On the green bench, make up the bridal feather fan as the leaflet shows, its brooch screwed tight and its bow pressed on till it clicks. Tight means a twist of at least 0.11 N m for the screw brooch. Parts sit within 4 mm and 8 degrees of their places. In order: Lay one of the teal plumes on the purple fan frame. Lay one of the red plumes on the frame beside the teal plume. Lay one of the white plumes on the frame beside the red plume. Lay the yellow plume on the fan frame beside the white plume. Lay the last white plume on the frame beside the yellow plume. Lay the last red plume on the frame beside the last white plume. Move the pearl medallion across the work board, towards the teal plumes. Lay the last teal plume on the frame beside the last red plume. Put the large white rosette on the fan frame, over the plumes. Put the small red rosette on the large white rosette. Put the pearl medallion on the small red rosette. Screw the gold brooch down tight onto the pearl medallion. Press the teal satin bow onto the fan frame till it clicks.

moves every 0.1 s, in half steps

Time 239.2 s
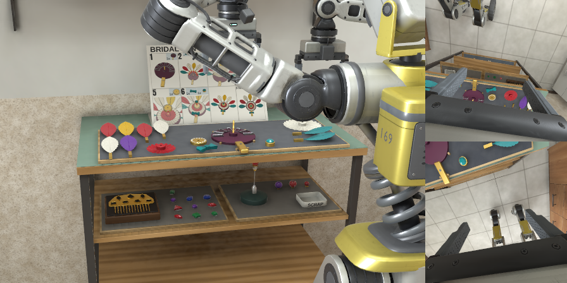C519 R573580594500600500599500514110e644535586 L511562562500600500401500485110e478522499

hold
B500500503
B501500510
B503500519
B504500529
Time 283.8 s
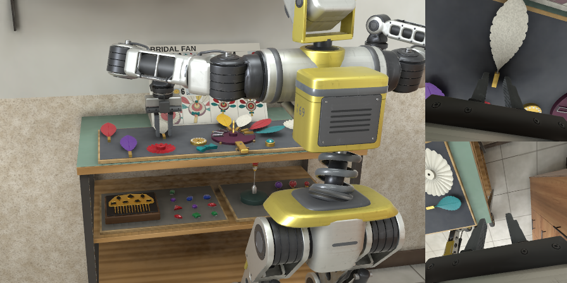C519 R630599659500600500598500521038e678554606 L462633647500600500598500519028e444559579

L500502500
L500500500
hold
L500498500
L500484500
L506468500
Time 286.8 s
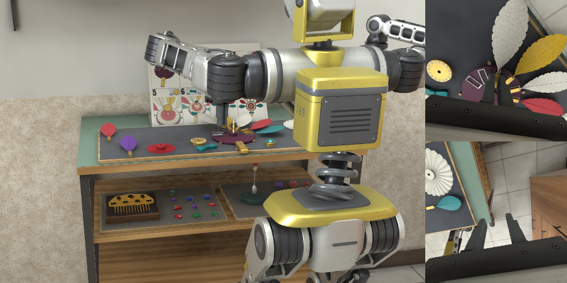C519 R630599659500600500598500521038e678554606 L509628657500600500575500566007e466556602

L500520500
L500512500
L500506500500500500510
L500504500500500500508
hold
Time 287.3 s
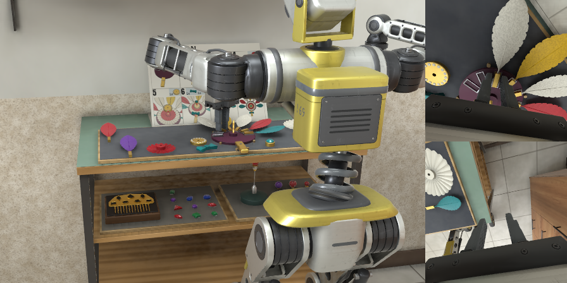C519 R630599659500600500598500521038e678554606 L509631657500600500575500566015e466558602

hold
L500496500
L496480500
L486464497500502500500
L451460489500508500500
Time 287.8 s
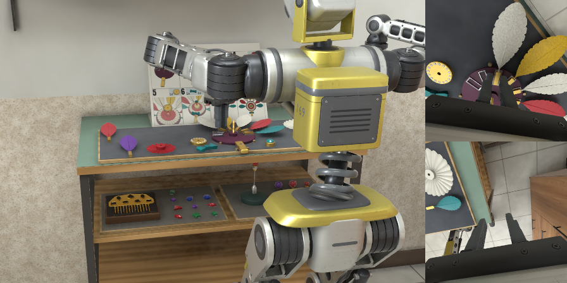C519 R630599659500600500598500521038e678554606 L508627657500600500576500565015e465556601

L409468480500516500513
L381484475500520500500
L371498472500522500500
L368504470500522500500e444502434
L366504470500522500500e452500435
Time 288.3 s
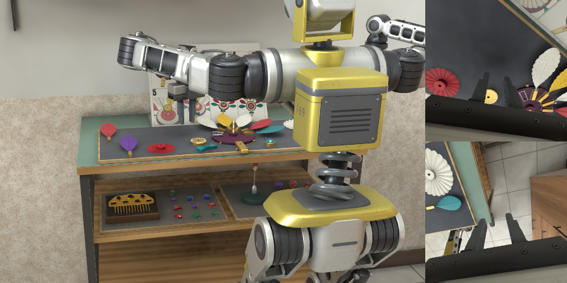C519 R630599659500600500598500521038e678554606 L476623650500600500586500551028e449555585

L365502472500522502500
L365504472500522502500
L365506472500522500500
L367504472500522500500
L375504472500522502500
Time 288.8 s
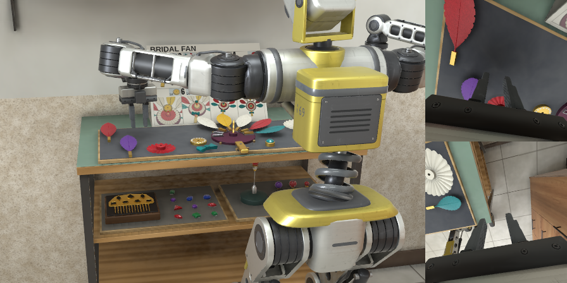C519 R630599659500600500598500521038e678554606 L439624642501600500595499532028e440557571

L387504475500520502500
L415502481500514500500
L447500489500510500500
L474500494
hold
